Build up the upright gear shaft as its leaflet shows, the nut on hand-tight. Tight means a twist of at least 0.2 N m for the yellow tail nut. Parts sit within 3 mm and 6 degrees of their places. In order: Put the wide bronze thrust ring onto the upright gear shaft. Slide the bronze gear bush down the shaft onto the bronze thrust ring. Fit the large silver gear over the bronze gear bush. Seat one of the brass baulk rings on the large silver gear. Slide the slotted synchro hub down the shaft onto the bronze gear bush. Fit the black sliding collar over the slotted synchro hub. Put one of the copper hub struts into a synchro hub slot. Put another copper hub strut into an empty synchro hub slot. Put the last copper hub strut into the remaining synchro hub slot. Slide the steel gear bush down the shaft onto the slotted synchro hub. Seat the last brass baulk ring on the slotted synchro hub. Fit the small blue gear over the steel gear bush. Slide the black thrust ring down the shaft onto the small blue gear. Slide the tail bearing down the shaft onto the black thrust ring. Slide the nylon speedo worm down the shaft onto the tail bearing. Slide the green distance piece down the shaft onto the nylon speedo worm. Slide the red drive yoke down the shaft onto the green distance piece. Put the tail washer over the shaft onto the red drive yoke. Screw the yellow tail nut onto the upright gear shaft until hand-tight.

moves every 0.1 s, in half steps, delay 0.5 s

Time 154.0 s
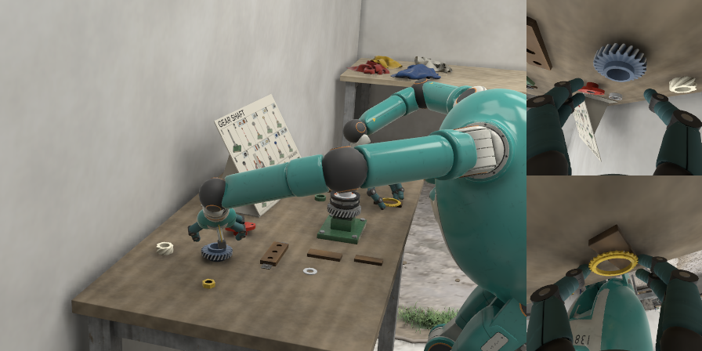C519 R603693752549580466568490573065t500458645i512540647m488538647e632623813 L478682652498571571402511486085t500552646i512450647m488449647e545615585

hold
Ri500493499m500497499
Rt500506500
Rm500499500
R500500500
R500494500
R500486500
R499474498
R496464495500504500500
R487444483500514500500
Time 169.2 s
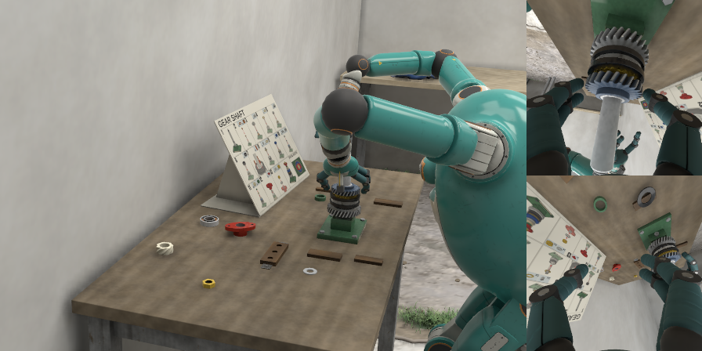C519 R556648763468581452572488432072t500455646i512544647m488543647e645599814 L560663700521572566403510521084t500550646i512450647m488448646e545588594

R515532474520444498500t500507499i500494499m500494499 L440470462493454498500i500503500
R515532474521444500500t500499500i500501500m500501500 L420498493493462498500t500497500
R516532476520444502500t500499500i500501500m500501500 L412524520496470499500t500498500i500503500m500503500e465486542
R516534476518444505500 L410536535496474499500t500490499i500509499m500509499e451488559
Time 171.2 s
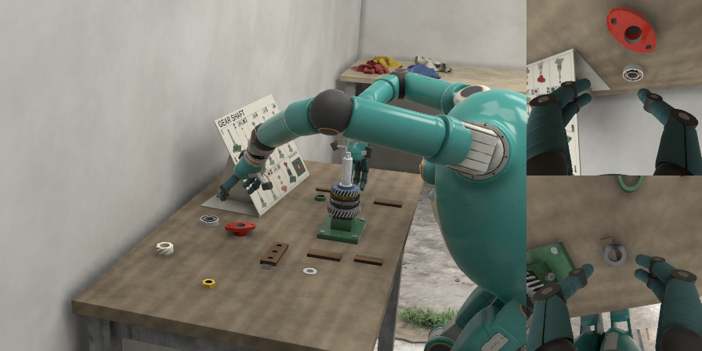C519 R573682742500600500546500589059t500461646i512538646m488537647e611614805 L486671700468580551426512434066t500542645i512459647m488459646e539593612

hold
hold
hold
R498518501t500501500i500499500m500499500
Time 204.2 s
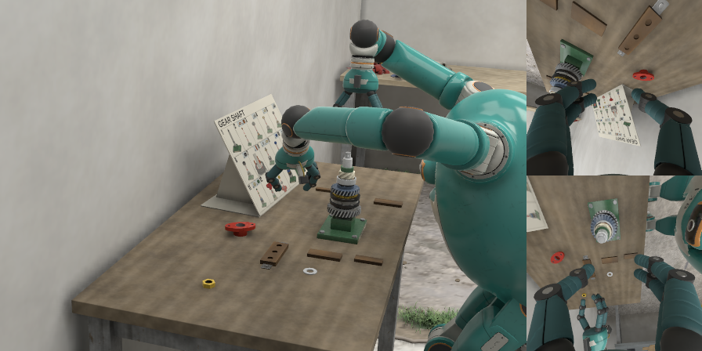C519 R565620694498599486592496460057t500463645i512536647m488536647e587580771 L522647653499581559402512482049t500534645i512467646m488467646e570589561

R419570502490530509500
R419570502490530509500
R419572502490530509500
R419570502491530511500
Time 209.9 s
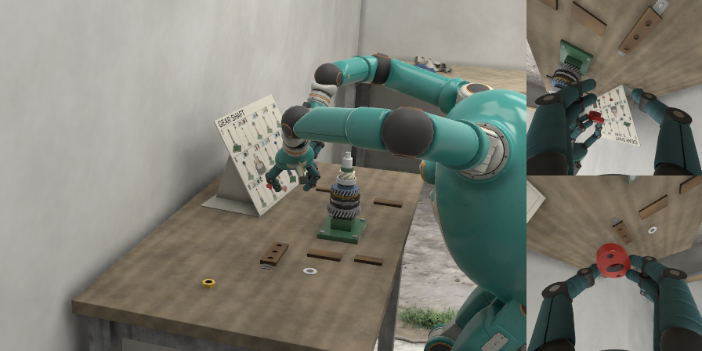C519 R530642697470581450574487434034t500474645i512526646m488524646e591599787 L522647653499581559402512482049t500534645i512467646m488467646e570589561

R557504508
R528504504
hold
hold
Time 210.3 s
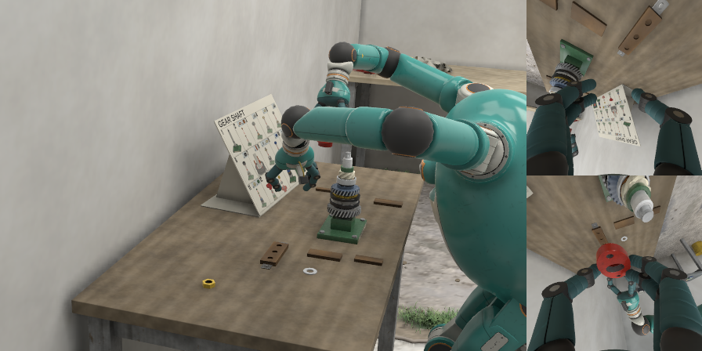C519 R548629700483581444588487454034t500474645i512526646m488524646e599595794 L522647653499581559402512482049t500534645i512467646m488467646e570589561

hold
R500510500499498498500
R500522500499496498500
R499530498499494498500
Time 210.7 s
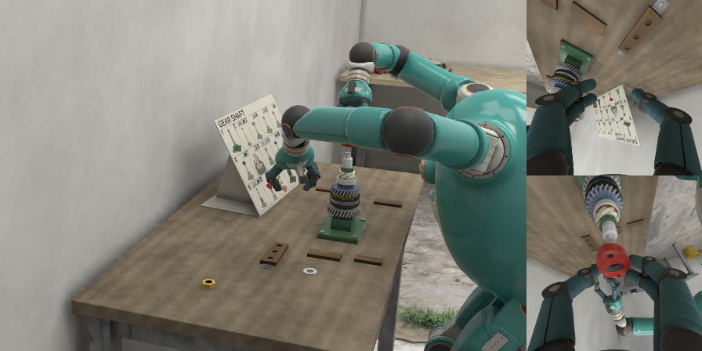C519 R561630702484581443589487457034t500474645i512526646m488524646e606594799 L522647653499581559402512482049t500534645i512467646m488467646e570589561

R499530498502494499500
R500526500
R502522499500498500500
R500526500
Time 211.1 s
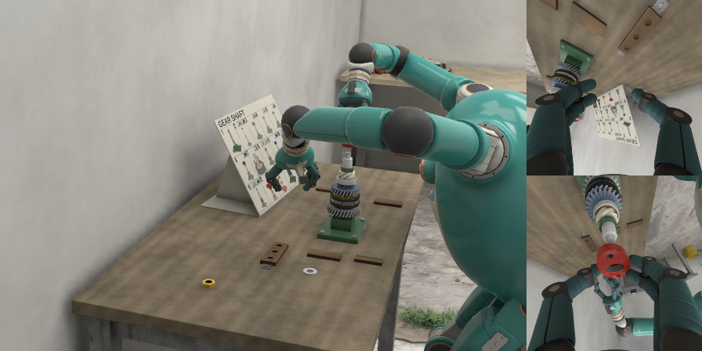C519 R561631702485581443589486457034t500474645i512526646m488524646e606595799 L522647653499581559402512482049t500534645i512467646m488467646e570589561

R500528500
R500526500
R500522500
R500512500
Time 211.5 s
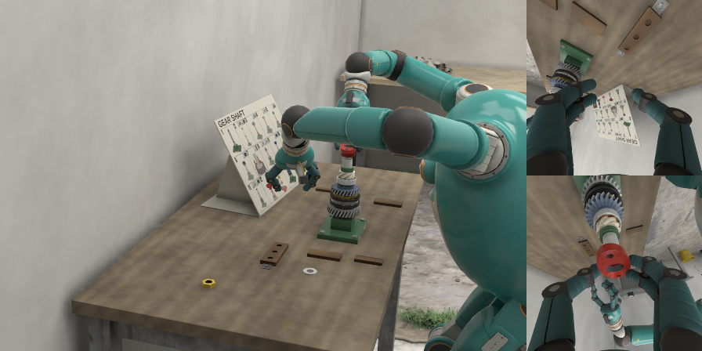C519 R561637702488581443591486460034t500474645i512526646m488524646e605599799 L522647653499581559402512482049t500534645i512467646m488467646e570589561

hold
hold
Lt500501500
Lt500506502i500494502m500494502
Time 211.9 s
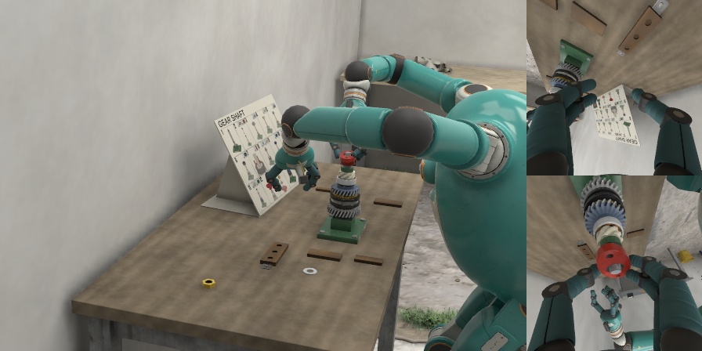C519 R562643701489581443591485461034t500474645i512526646m488524646e605602800 L522647653499581559402512482049t500534645i512467646m488467646e570589561

Lt500520504i500481503m500481503
Lt500529503i500468502m500468502
Lt500532499i500467499m500467499
Li500476497m500475497
Lt500515496i500487497m500487497
hold
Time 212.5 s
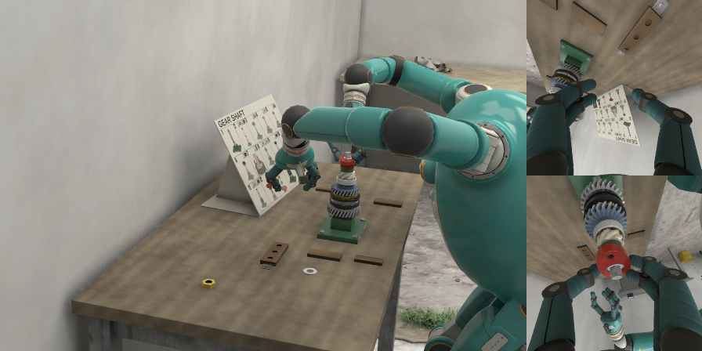C519 R562645701488581443591485461034t500474645i512526646m488524646e605602800 L522647653499581559402512482052t500535646i512466647m488466647e570589561

Lt500504499
hold
Rt500509498i500492498m500493498
Rt500503499i500497499m500498499
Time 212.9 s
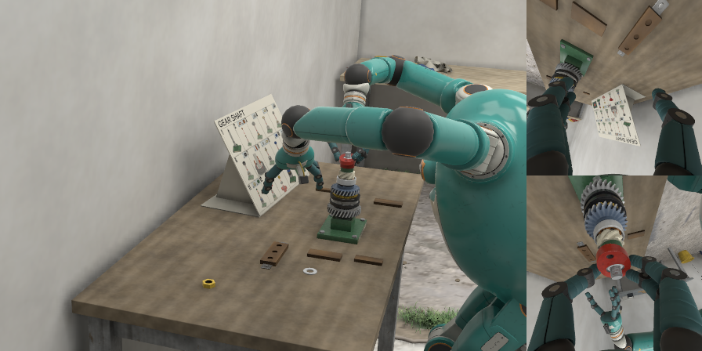C519 R562645701488581443591485461034t500474645i512526646m488524646e605602800 L522647653499581559402512482120t500568648i512431648m488431648e570589561

Rt500499500i500501500m500501500
Rt500498500i500502500m500502500
Rt500497500i500503500m500504500
Rt500496500i500504500m500505500
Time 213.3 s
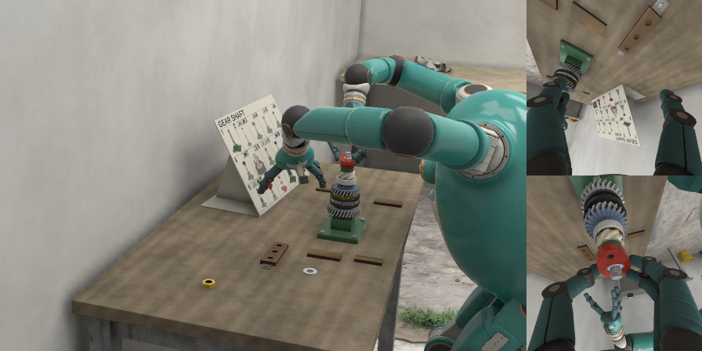C519 R562645701488581443591485461035t500474645i512527646m488524646e605602800 L522647653499581559402512482126t500575646i512426647m488426647e570589561

Rt500494500i500505500m500509500
Ri500503500m500509500
Rm500506500
Rm500502501
R501498502 Lt500495500i500504500m500504500
R504488520 L501504498498500501500t500488500i500512500m500512500
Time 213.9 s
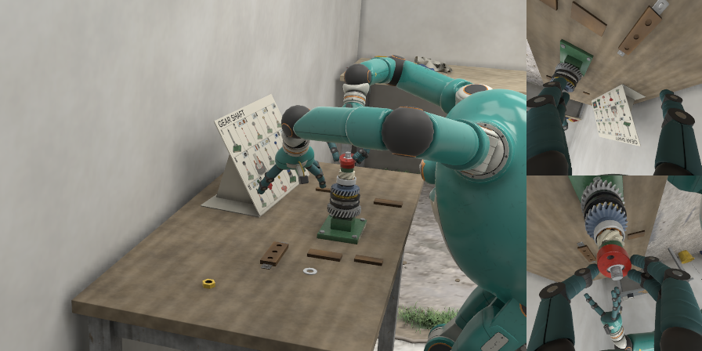C519 R562645702489581443591485461043t500470645i512531647m488528646e604602800 L522647653499581559402512482126t500575646i512426647m488426647e570589561

R508476541m500499500 L503508497496502499500
R509456564500502500500 L503510497494502500500t500490499i500511499m500510499
R506438575500506500500e566468530 L503510497494502500500t500493499i500510499m500510499
R501426573500508500500 L506512494494504500500t500494500i500511500m500511500
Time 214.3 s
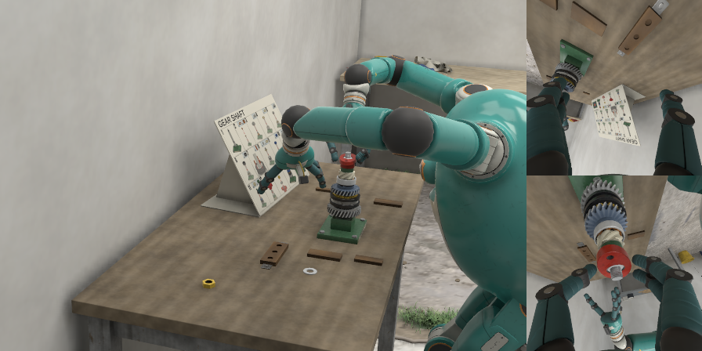C519 R562645702489581443591485461051t500466645i512533646m488535646e604602800 L522647653499581559402512482126t500575646i512426647m488426647e570589561

R496422568501512502500 L506516492492506500500t500494500i500512500m500512500
R490436576501516502500 L506520492490506501500t500494500i500513498m500512499
R487464588500518500500 L508522491487506500500t500493500i500512494m500512495
R485504594500520500500 L509524489487506500500t500492500i500513488m500512489
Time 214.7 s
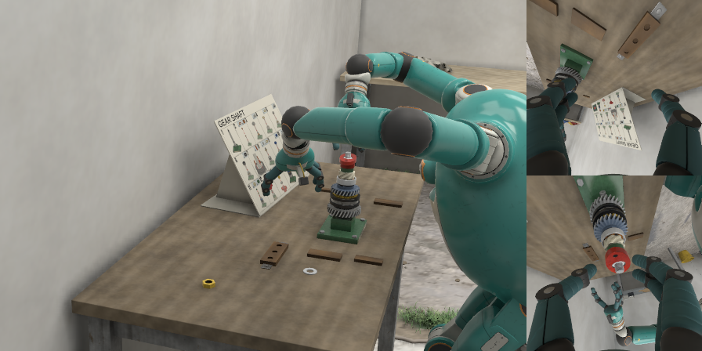C519 R563637712488581443590486460050t500466645i512533646m488534647e612600804 L523649652500583556402511483105t500562646i512440647m488440647e569589562

R484540593501520502500 L509524489487508500500t500491500i500513486m500513485
R485556588501520502500 L511528488485508500500t500491497i500510490m500511489
R485560588502520501500 L512530486484510503500t500491493i500503495m500504494
R486564584502518501500 L512532486482510503500t500491489i500502498m500503498
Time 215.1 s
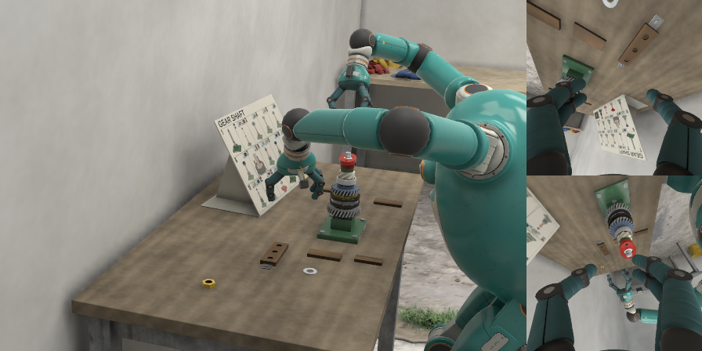C519 R561623729481581445586487451050t500466645i512533646m488534647e625594809 L524653650502586550401510486083t500555646i512455646m488454646e568589562

R487566575501516502500 L512532486482510501500t500488486m500501499
R492562550500512500500 L512534486482510501500t500491495i500503499m500503499
R495552525 L512534486482510503500t500499504i500504499m500504499
R498530507 L512532486482510503500t500504504i500500501m500500501
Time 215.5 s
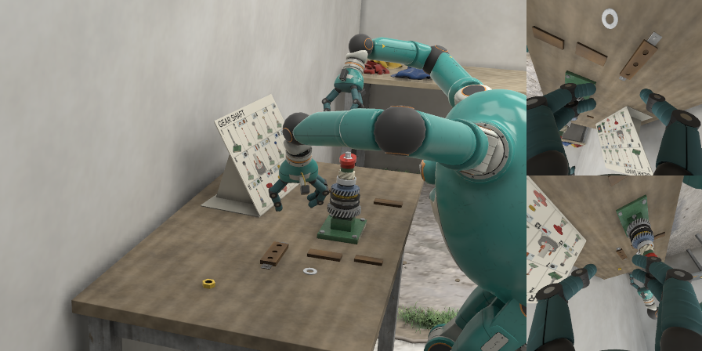C519 R558631749472581448577487438050t500466645i512533646m488534647e638596813 L526659648504591541401509491057t500544644i512470632m488469632e567589564

L512532486482508503500t500499495i500499500m500499500e488492514
L514534485482508503500
R500500500 L512532486483510505500t500498496
L511532486485510505500i500501499m500502499
